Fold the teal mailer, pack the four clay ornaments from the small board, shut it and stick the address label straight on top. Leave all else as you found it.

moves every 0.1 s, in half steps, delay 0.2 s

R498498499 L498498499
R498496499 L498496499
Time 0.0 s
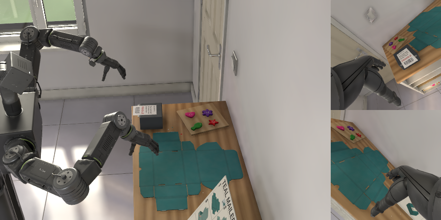C537 R477803577500600500598500519081t513490603i518589604m503590605r489590602l476588586e422774505 L436798702500600500402500481081t513510603i518411604m503410605r489410602l476412586e341755724

R498488499e501490502 L498488499e502488499
R498476499e501478502 L498476499e502476499
R498464499e501464502 L498464499e502462499
R498452499e501456502 L498452499e502454499
R498442499e501450502 L498442499e501448498
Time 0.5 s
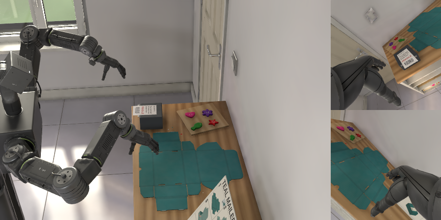C537 R477800577500600500598500519081t513490603i518589604m503590605r489590602l476588586e422770505 L436795702500600500402500481081t513510603i518411604m503410605r489410602l476412586e341752724

R498440499e501450504 L498440499e501448498
R498448499e502452501 L498448499e502450499
R498450499e502450501 L498448499e502448499
R499450498e502448501 L498448499e502446499
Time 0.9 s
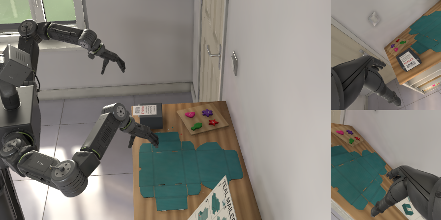C537 R477790577500600500598500519081t513490603i518589604m503590605r489590602l476588586e422762505 L436785702500600500402500481081t513510603i518411604m503410605r489410602l476412586e341743723

R499446498e501448502 L498446501e502446499
R498448499e501450502 L498450499e502448499
R498448499e501450502 L498448499e502450499
R498450501e501452502 L498450499e502450499
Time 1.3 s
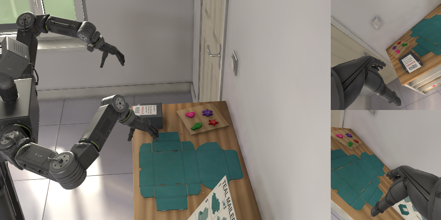C537 R477782577500600500598500519081t513490603i518589604m503590605r489590602l476588586e422752505 L436777703500600500402500481081t513510603i518411604m503410605r489410602l476412586e341734723

R498452499e502452501 L498450499e502450499
R498450499e502452501 L498450499e502448499
R498448499e501450502 L498448499e502448499
R498450499e501452502 L498450499e502450499
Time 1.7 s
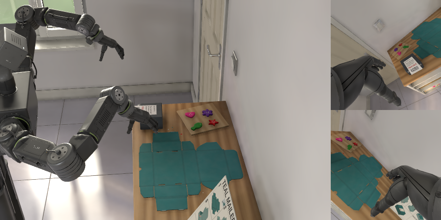C537 R477773577500600500598500519081t513490603i518589604m503590605r489590602l476588586e422744505 L436768703500600500402500481081t513510603i518411604m503410605r489410602l476412586e341725723

R498452499e501454502 L498452499e502452499
R498454499e502454501 L498454499e502452499
R498452499e502454501 L498454499e502452501
R498450499e502450501 L498450499e502448499
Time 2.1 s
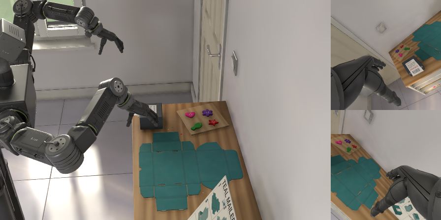C537 R477764577500600500598500519081t513490603i518589604m503590605r489590602l476588586e422735505 L436759702500600500402500481081t513510603i518411604m503410605r489410602l476412586e341717723

R498448499e501450502 L498448499e502448499
R498450499e501450502 L498448499e502448499
R498452499e501452502 L498452499e502450499
R498458499e502454499 L498458499e502454501
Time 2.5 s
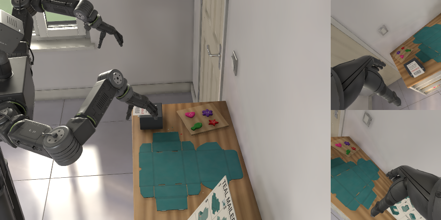C537 R477756577500600500598500519081t513490603i518589604m503590605r489590602l476588586e422727505 L436751703500600500402500481081t513510603i518411604m503410605r489410602l476412586e341708723

R498468499e502462499 L498468499e502460501
R498480499e502476499 L498480499e502474501
hold
hold
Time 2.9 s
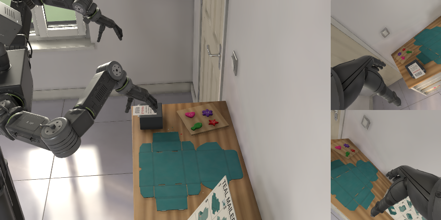C537 R477750577500600500598500519081t513490603i518589604m503590605r489590602l476588586e422721505 L436745702500600500402500481081t513510603i518411604m503410605r489410602l476412586e341702724

hold
B501500500
B506499498
B515498495
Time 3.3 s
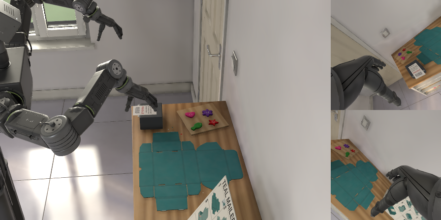C537 R477749577500600500598500519081t513490603i518589604m503590605r489590602l476588586e422720505 L436744702500600500402500481081t513510603i518411604m503410605r489410602l476412586e341701724

B525497492
B535495489
B543494487
B548493485
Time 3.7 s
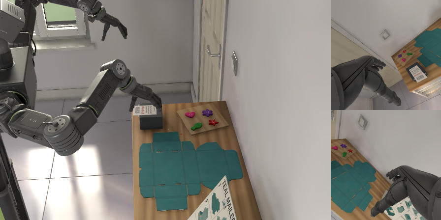C537 R485748575500600500599500517081t513490603i518589604m503590605r489590602l476588586e430720504 L447743701500600500401500483081t513510603i518411604m503410605r489410602l476412586e354701724

B551492484
B552492483
B551493483
B548493484
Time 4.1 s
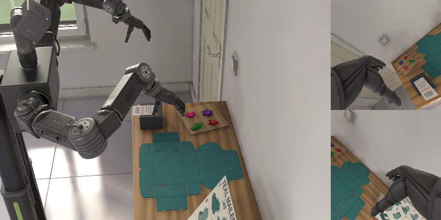C537 R507749569499600500599501512081t513490603i518589604m503590605r489590602l476588586e447720500 L474744696500600500401500488081t513510603i518411604m503410605r489410602l476412586e381701724

B543494487
B535495489
B526496492
B517498495
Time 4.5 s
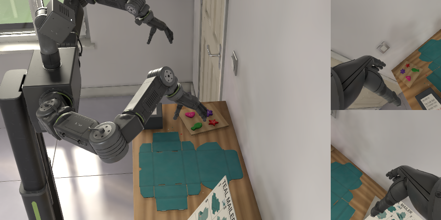C537 R524749562499600500600501508081t513490603i518589604m503590605r489590602l476588586e461719496 L497744691500600500400500492081t513510603i518411604m503410605r489410602l476412586e404701723

hold
hold
B500500500
Lm500501500
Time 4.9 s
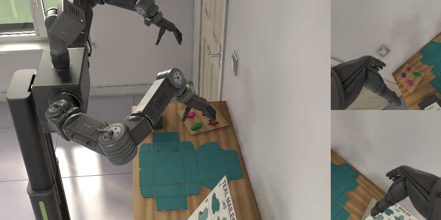C537 R527749561500600500600500507081t513490603i518589604m503590605r489590602l476588586e464719495 L501744690500600500400500493081t513510603i518411604m503410605r489410602l476412586e409701723

Li498500500m500516499r500509501l500502501
Li497500500m500537488r500536496l502520506
Li496500500m501548468r502554473l505545497
Li497500500m502537463r502545457l506552474
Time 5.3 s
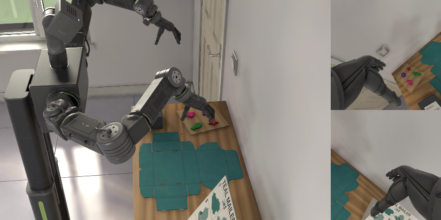C537 R528749561499600500600501507081t513490603i518589604m503590605r489590602l476588586e465720496 L502744690500600500400500493079t513510603i516411604m503427603r489422603l477417588e410701722

Li498500500m502517472r502522461l504534460
hold
Lm500501495l500500487
Lm500500496r500500498l501500498
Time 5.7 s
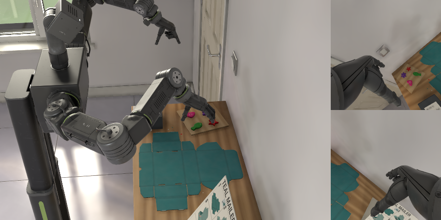C537 R527748561500600500600500507081t513490603i518589604m503590605r489590602l476588586e465719496 L501743690500600500400500493061t513511603i513411604m505464566r491467560l482468555e410701722

R499500498m500499500 Lr500500498l500500498
Ri498500500m500484499r500491501l500498501 Ll500500498
Ri496500500m500463488r500464495l502480506
Ri496500500m501452468r502446473l505455497 Lr500500499l500500499
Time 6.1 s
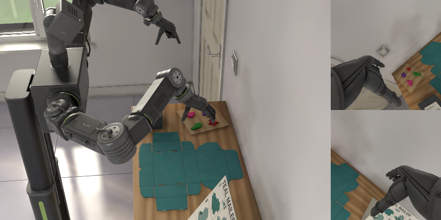C537 R528749561500600500600500507081t513490603i517589604m503586605r489588602l476587586e465720496 L502744690500600500400500493061t513511603i513411604m505463563r491467557l482467551e410701722

Ri497500500m502463463r502456456l506448474
Rm502483472r502478462l504466460 Lr500499499
hold
Rm500499494r500500495l500500487
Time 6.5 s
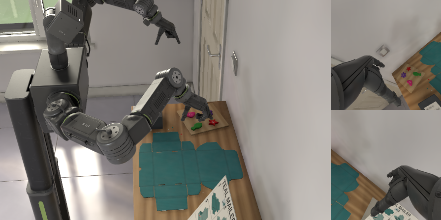C537 R527748561500600500600500507061t513490603i513589604m505537569r491533564l482532566e465719496 L501744690500600500400500493061t513511603i513411604m505464563r491467556l482467550e410701722

Rm500500496r500501496l500500496
R496500501502500501500l500500498
R492506509506500505500
R483516521516502512500r500500499
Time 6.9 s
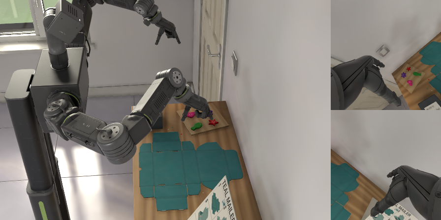C537 R527749561499600500600501507061t513489603i513589604m505536563r491534557l482532551e465720496 L502744690500600500400500493061t513511603i513411604m505464563r491466556l482467550e410701722

R471528537527502521500
R460538555541504534500e507516502
R446544572553508545500e507518502
R433542586563514559500e509524504
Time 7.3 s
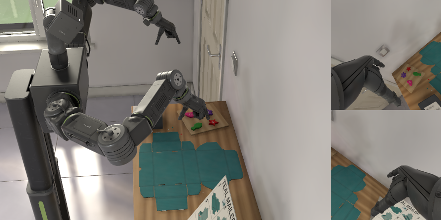C537 R523753567488598514599511507061t513489603i513589604m505537563r491534556l482533551e465722496 L502744690500600500400500493061t513511603i513411604m505464563r491466556l482467550e410701722

R422532597571522573500e512532505
R415516603577530588500e512534505
R416498605582540603500e509538502
R427478602584550619500e509544504
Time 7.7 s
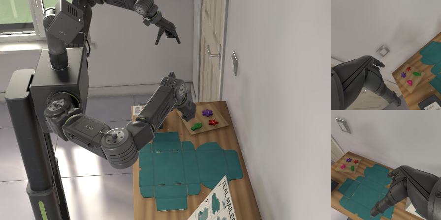C537 R510758585456573553588547507061t513489603i513589604m505537563r491534556l482533551e467726496 L502744690500600500400500493061t513511603i513411604m505464563r491466556l482467550e410701722

R446460593582558634500e507550502
R473446579576564649500e507556504
R505446561570566663500e505558503
R544456544566570672500e503558503
